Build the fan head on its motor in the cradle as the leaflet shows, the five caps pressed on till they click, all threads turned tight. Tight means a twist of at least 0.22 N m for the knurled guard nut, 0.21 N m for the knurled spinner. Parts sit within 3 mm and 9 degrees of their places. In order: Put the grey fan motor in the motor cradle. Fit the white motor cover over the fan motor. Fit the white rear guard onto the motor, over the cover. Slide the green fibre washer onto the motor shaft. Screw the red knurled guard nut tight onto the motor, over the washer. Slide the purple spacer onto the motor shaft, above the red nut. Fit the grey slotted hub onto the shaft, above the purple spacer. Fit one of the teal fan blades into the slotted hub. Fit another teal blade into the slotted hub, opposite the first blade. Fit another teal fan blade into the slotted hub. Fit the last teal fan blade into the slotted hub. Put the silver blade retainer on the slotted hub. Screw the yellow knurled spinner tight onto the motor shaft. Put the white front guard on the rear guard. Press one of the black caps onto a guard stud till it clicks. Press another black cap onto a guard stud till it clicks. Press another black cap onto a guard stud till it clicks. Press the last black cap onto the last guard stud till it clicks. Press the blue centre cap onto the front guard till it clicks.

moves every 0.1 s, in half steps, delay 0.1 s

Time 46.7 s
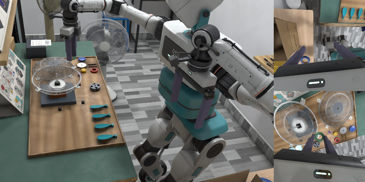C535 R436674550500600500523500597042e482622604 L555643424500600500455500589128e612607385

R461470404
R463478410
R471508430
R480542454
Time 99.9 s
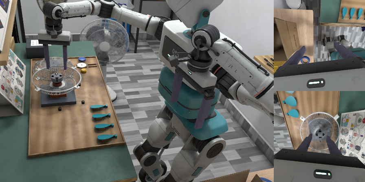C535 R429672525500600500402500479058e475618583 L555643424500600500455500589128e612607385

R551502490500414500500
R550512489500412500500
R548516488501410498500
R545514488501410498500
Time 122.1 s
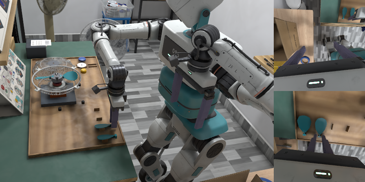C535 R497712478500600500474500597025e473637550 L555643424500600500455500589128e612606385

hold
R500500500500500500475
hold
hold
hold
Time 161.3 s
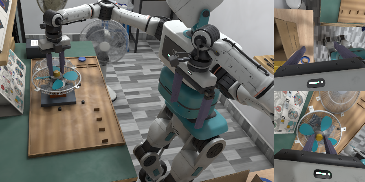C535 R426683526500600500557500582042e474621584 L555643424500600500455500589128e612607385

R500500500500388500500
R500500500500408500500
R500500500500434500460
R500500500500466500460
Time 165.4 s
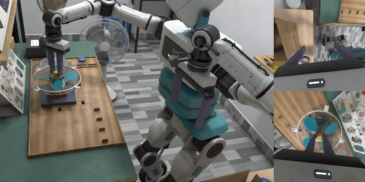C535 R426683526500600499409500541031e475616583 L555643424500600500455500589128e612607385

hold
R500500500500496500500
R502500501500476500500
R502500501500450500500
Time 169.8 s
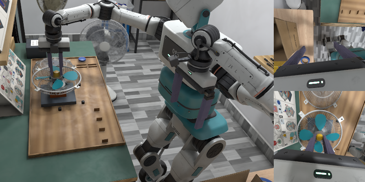C535 R426683525500600500600500501030e474621583 L555643424500600500455500589128e612607385

R502502501500616500500
R501502503500616500500
R501502503500616500500
R502502501500616500500
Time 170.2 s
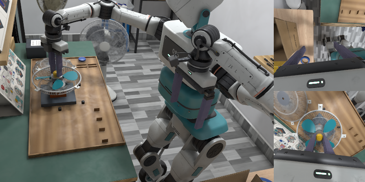C535 R426683525500600500557500418030e474620583 L555643424500600500455500589128e612607385

R502502501500616500500
R502502501501616498500e503490499
R502502501501616498500
R502502501500616500500
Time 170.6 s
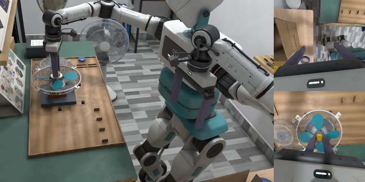C535 R426683526500600500473500404030e474618583 L555643424500600500455500589128e612607385

R502502501500616500500
R502502501501616498500
R503502499501616498500
R503502499500616500500
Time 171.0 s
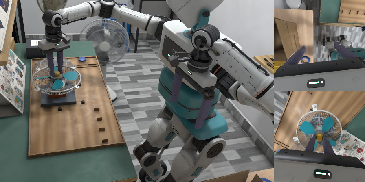C535 R426683526500600500409500458030e475618583 L555643424500600500455500589128e612607385

R503502499500616500500e501490498
R501502498500614500500
R500502500501592498500
R500502500500566500500
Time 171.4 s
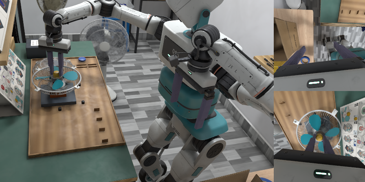C535 R426683526500600500405500531030e475616583 L555643424500600500455500589128e612607385

R500502500500536500500
hold
hold
R500502500500500500511
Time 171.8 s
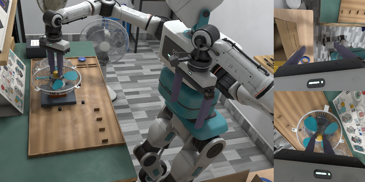C535 R426683526500600500409500541030e475616583 L555643424500600500455500589128e612607385

hold
hold
hold
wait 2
R500498500500496500500
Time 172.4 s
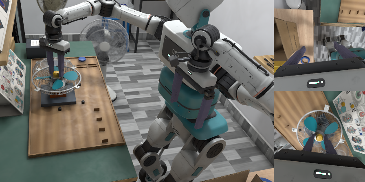C535 R426683526500600500409500541041e475616583 L555643424500600500455500589128e612607385

R500498500500476500500
R500500500500450500500
R500500500500420500500
R500500500500396500500
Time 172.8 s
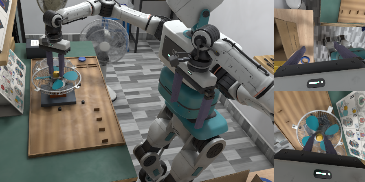C535 R426683526500600500401500516041e475617583 L555643424500600500455500589128e612607385

R500500500500386500500
R500500500500384500500e500500500
R500500500500384500500
R498500499500384500500
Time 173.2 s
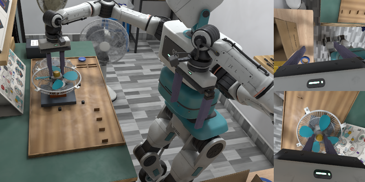C535 R426683526500600500430500428041e475618583 L555643424500600500455500589128e612607385

R500500500500384500500
R500500500500384500500
R500500500500384500500
R500500500500384500500
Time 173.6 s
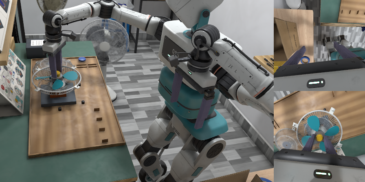C535 R426683526500600500499500400041e474619583 L555643424500600500455500589128e612607385

R500500500500384500500
R500500500500384500500e500498500
R500500500500384500500
R500500500500384500500
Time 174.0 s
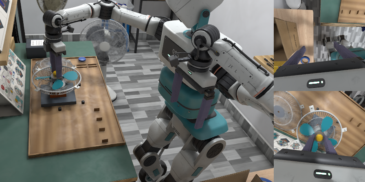C535 R426683526500600500576500435041e474620583 L555643424500600500455500589128e612607385

R500502500500384500500
R500500500500384500500
R500500500500384500500
R500500500500384500500
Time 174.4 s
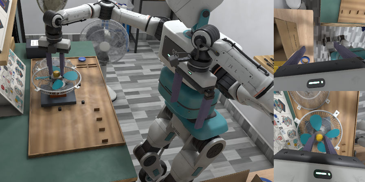C535 R426683526500600500596500528041e474621584 L555643424500600500455500589128e612607385

R500500500500384500500e500498500
R500500500500384500500
R500500500502384501500
R500500500503388499500
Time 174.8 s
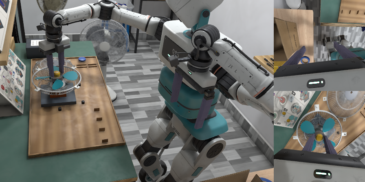C535 R426683526499600499550501586041e474622584 L555643424500600500455500589128e612607385

R500500500501408498500
R498500499500434500460
R500500500500466500500
R500500500500488500500
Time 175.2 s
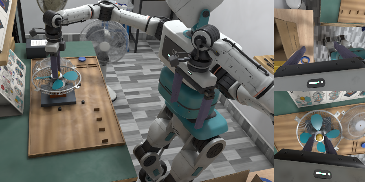C535 R426683526500600500491500600041e474622584 L555643424500600500455500589128e612607385

hold
R500500500
hold
R500500500500506500500
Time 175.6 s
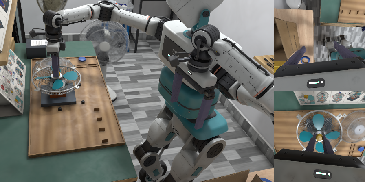C535 R426683526500600500489500599030e474622583 L555643424500600500455500589128e612607385

R500500500500526500500
R500500500500550500500
R500500500500580500500
R500500500500604500500e502492501
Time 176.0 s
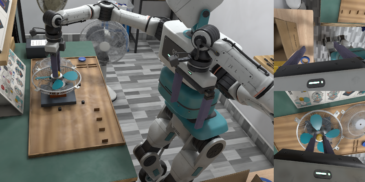C535 R426683526500600500526500597029e474622583 L555643424500600500455500589128e612607385

R500500500500614500500
R499500502500616500500
R501500503500616500500
R501500503500616500500
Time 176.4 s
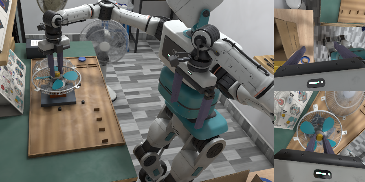C535 R426683525500600500590500543029e474621583 L555643424500600500455500589128e612607385

R502500501500616500500
R502500501500616500500e499492497
R502500501500616500500
R502500501500616500500
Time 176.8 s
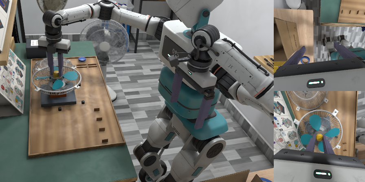C535 R426683525500600500595500469029e474620583 L555643424500600500455500589128e612607385

R502500501500616500500
R502500501500616500500
R502500501501616498500e503490499
R502500501501616498500
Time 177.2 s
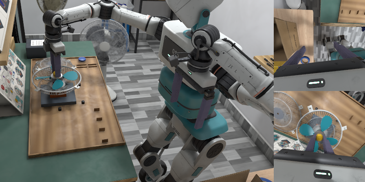C535 R426683526500600500537500407029e474619583 L555643424500600500455500589128e612607385

R502500501500616500500
R502500501500616500500
R502500501500616500500
R502500501501616498500
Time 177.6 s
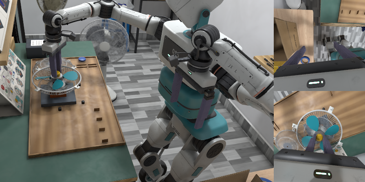C535 R426683526500600500453500412029e474619584 L555643424500600500455500589128e612607385

R502500501501616498500
R503500499500616500500e501488498
R503500499500616500500
R500500500500612500500
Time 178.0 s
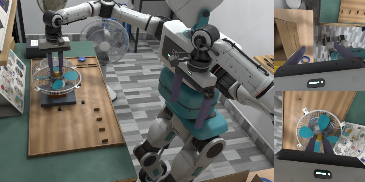C535 R426683526500600500400499490029e475617584 L555643424500600500455500589128e612607385

R500500500501592498500
R500500500500566500500
R500500500500536500500
hold
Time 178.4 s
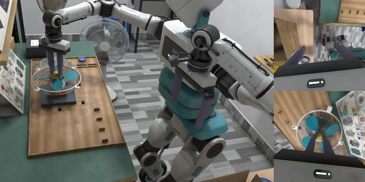C535 R426683526500600500408500539029e475616583 L555643424500600500455500589128e612607385

hold
R500500500500500500512
hold
hold
hold
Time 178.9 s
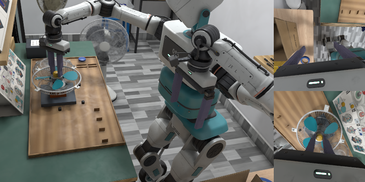C535 R426683526500600500409500541042e475616583 L555643424500600500455500589128e612607385

hold
hold
R500500500500496500500
R500500500500476500500
R500500500500450500500
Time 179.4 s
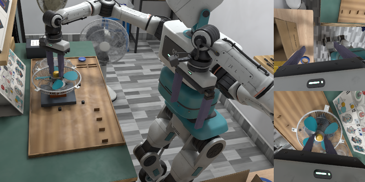C535 R426683526500600500407500538041e475617583 L555643424500600500455500589128e612607385

R500500500500420500500
R500500500500396500500
R500500500500386500500
R500500500500384500500e500500500
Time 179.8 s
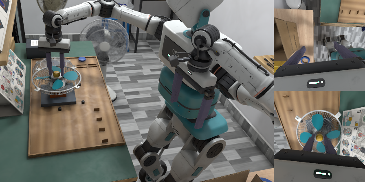C535 R426683526500600500403500474041e474618583 L555643424500600500455500589128e612607385

R500502500500384500500
R500500500500384500500
R502500501500384500500
R500500500500384500500
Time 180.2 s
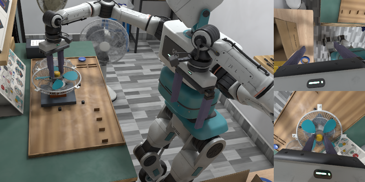C535 R426683526500600500457500409041e474619583 L555643424500600500455500589128e612607385

R500500500500384500500
R498500499500384500500
R500500500500384500500e500500500
R500500500500384500500
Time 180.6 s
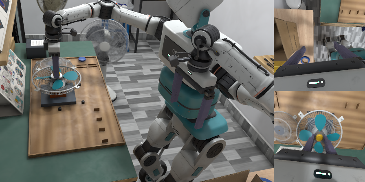C535 R426683526500600500552500414041e474620583 L555643424500600500455500589128e612607385

R500500500500384500500
R500502500500384500500
R500500500500384500500
R500498500500384500500
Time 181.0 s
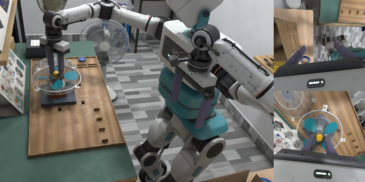C535 R426683526500600500599500485041e474621584 L555643424500600500455500589128e612607385

R500500500500384500500
R500500500500384500500e500498500
R500500500501384498500
R500500500500384500500
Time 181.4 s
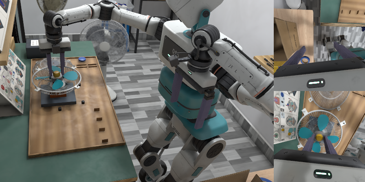C535 R426683526500600500582500557041e474621584 L555643424500600500455500589128e612607385

R500502500500384500500
R500500500500388500500
R498498499500408500500
R500500500502434501460
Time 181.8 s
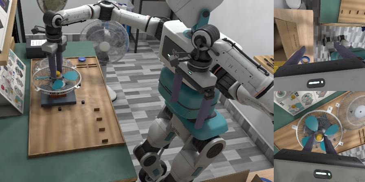C535 R426683526500600499505501600041e474623584 L555643424500600500455500589128e612607385

R500502500502466501460
R500500500500488500460
hold
R500500500500502500490
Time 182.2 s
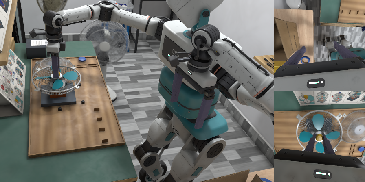C535 R426683526500600500489500599031e474623584 L555643424500600500455500589128e612607385

R500500500500502500490
R500500500500504500490
R502500501500524500500
R502500501500550500500e502492501
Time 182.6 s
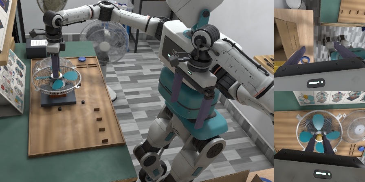C535 R426683526499600500493500600031e474623584 L555643424500600500455500589128e612607385

R500500500500580500500
R500500500500602500500
R500500500500614500500
R502500501500616500500
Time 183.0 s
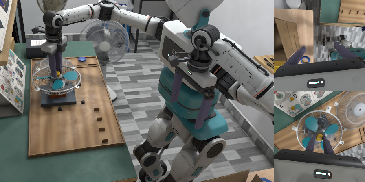C535 R426683526500600501563500578031e474622583 L555643424500600500455500589128e612607385

R502500501499616502500
R502500501500616500500e502490501
R500500500500616500500
R500500500500614500500
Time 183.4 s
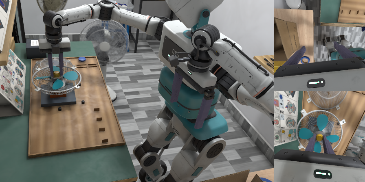C535 R426683526500600500599500513031e474620583 L555643424500600500455500589128e612607385

R502500501500614500500
R502500501500616500500
R502500501500616500500
R502500501500616500500
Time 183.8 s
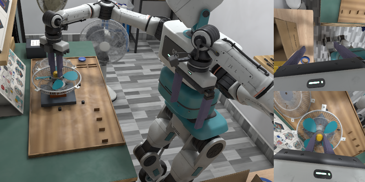C535 R426683526500600500574500433031e474620583 L555643424500600500455500589128e612607385

R502500501500616500500
R500500500500616500500e501490498
R500500500500616500500
R502500501502616501500
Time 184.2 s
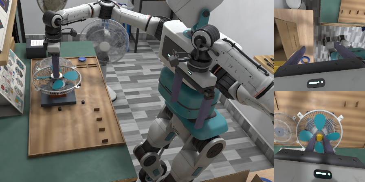C535 R426684526500600500496500400031e474619583 L555643424500600500455500589128e612607385

R502500501502614501500
R502498501501614498500
R502498501501616498500
R502498501500614500500e501488498
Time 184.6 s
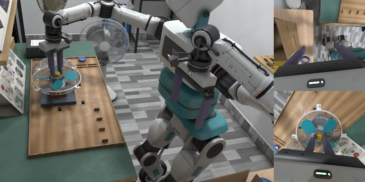C535 R426684526500600500422500437031e474618583 L555643424500600500455500589128e612607385

R502498501500594500500
R502498501500572500500
R502500501501554498500
R502500501501540498500
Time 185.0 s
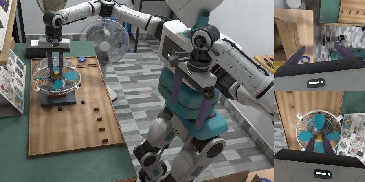C535 R426683526499600500400499496030e475617583 L555643424500600500455500589128e612607385

R502500501500530500500
R502500501498522499500
R502500501498514499500
hold
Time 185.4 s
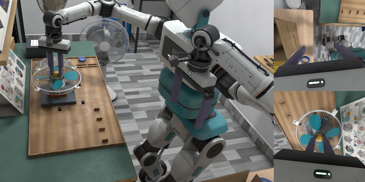C535 R426683526500600499401500514030e475617584 L555643424500600500455500589128e612607385

hold
R502500501501504498512
hold
hold
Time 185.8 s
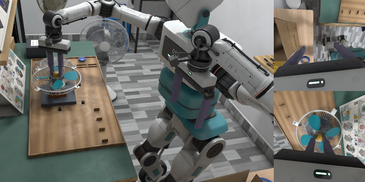C535 R426683526500600500401500515030e475617583 L555643424500600500455500589128e612607385

hold
hold
hold
R498496499500500500500
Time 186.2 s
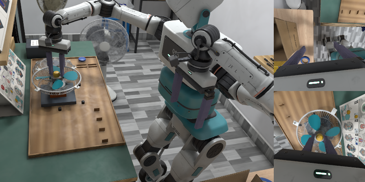C535 R426683526500600500401500516042e475617583 L555643424500600500455500589128e612607385

R498472499
R502448501500498500500
R504440512500490500500
R505446529500478500490
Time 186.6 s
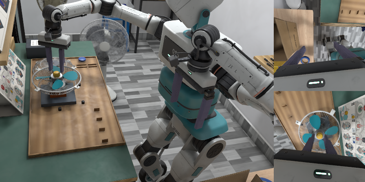C535 R426675527500600500401500513042e476614583 L555643424500600500455500589128e612607385

R508476558500462500500
R513508580500450500500
R516526593500442500500
R518528594500434500500
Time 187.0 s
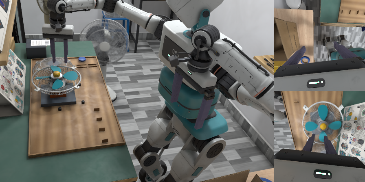C535 R429675545500600499404500472032e480615598 L555643424500600500455500589128e612607385

R518532594501430498500
R518536592501430498500
R516546583501434498500
R514558571500440500500e534524550
